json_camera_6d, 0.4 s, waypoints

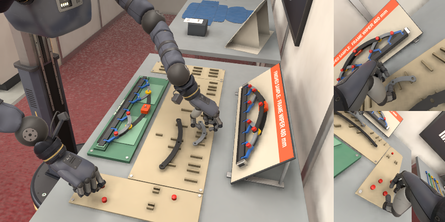R -219 214 791, -2 81 58, 97 16 -19, 10, tips 18 29 106, 17 65 108, 6 43 74, -10 40 66, -21 39 60. L 131 67 1003, -2 81 58, -97 -15 19, 13, tips 17 -27 107, 18 -67 108, 6 -44 74, -10 -40 66, -21 -39 60. Camera 658, 2 -81 -58
{"right": {"position": [-0.219, 0.214, 0.791], "rotation": [0.250, -0.558, 0.791, 0.968, 0.160, -0.193], "gripper": 0.010, "thumb": [0.018, 0.029, 0.106], "index": [0.017, 0.065, 0.108], "middle": [0.006, 0.043, 0.074], "ring": [-0.010, 0.040, 0.066], "little": [-0.021, 0.039, 0.060]}, "left": {"position": [0.131, 0.067, 1.003], "rotation": [-0.240, 0.562, -0.792, -0.971, -0.153, 0.186], "gripper": 0.013, "thumb": [0.017, -0.027, 0.107], "index": [0.018, -0.067, 0.108], "middle": [0.006, -0.044, 0.074], "ring": [-0.010, -0.040, 0.066], "little": [-0.021, -0.039, 0.060]}}

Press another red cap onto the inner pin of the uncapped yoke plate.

{"right": {"position": [-0.218, 0.214, 0.791], "rotation": [0.250, -0.558, 0.791, 0.968, 0.159, -0.193], "gripper": 0.010, "thumb": [0.018, 0.029, 0.106], "index": [0.017, 0.064, 0.107], "middle": [0.006, 0.044, 0.074], "ring": [-0.010, 0.040, 0.066], "little": [-0.021, 0.039, 0.059]}, "left": {"position": [0.131, 0.082, 1.013], "rotation": [-0.241, 0.562, -0.792, -0.971, -0.153, 0.187], "gripper": 0.006, "thumb": [0.017, -0.032, 0.107], "index": [0.018, -0.062, 0.108], "middle": [0.006, -0.044, 0.073], "ring": [-0.010, -0.040, 0.066], "little": [-0.021, -0.039, 0.060]}}
